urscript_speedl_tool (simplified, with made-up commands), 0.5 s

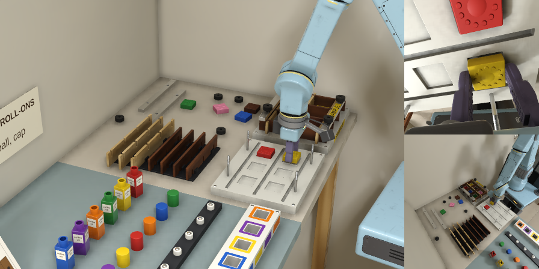R 215 815 1385, 0 100 0, 40 0 92, 35. Camera 855, 0 48 88, 100 -1 0

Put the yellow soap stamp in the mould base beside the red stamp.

speedl(in_tool([-0.001, 0.000, 0.012, 0.00, 0.00, 0.00]), a=5)
rq_move(96)
